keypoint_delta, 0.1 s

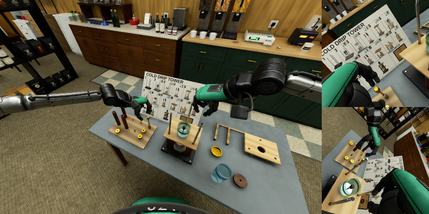R 154 326 292, 9 99 12, -80 0 60, 6, tips 15 32 124, 16 62 126, 7 43 74, -10 41 65, -22 39 59. L -81 447 378, 16 99 -7, -57 3 -82, 36, tips 15 -21 124, 24 -73 125, 6 -72 125, -10 -40 66, -21 -40 59. Base. Head 0 43. Camera 1389, 0 72 70, 100 0 0

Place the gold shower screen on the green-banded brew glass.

R526544496502498501512499500t500500500i500500500m500500500r500499501l501500499 L500500500t500500500i500500500m500500500r500500500l500500500 B500500500 E499500
